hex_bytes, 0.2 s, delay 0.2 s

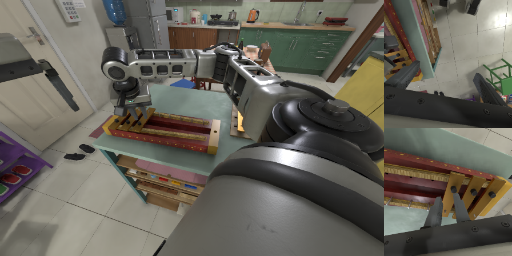R -196 312 386, -7 97 25, -97 0 -25, 23. L -287 154 180, 0 100 0, -63 0 -77, 110. Base. Head -51 44. Camera 429, 0 70 71, 100 0 0

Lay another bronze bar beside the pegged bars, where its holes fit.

81C59F81582A8648BBA28800800800800800800000800800800800800
